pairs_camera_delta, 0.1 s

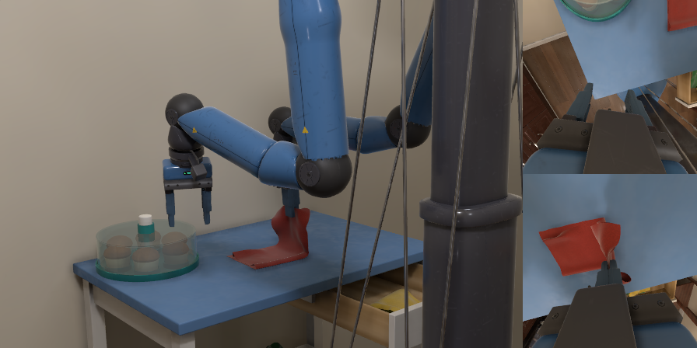R 76 92 1894, 10 97 24, 84 -21 50, 3. L -147 89 1567, 0 93 37, 99 -6 16, 60. Base. Camera 1401, -3 -98 -20

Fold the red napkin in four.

R: position x=-22 y=+6 z=-13 rotation rx=+0.4 ry=+0.2 rz=-1.0 grip=+2 | L: position x=+0 y=+0 z=+0
